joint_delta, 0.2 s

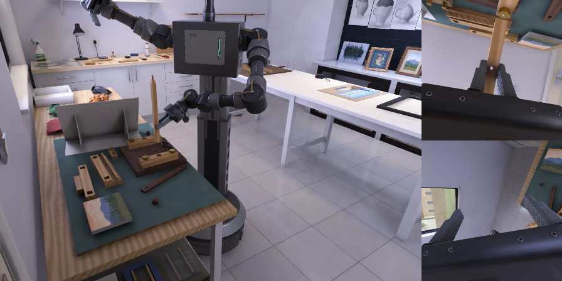R joints 148 61 -113 107 -44 25 -1, 550 -282 721, 60 62 -50, -1 -63 -78, 110. L joints 57 11 -102 109 9 -59 67, 470 -132 230, 61 -62 -50, 71 70 0, 20. Torso joints 920. Base. Camera 1576 410 736, -87 -22 -43, -25 97 1

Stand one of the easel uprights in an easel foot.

L499500497496506504497480 B500500500
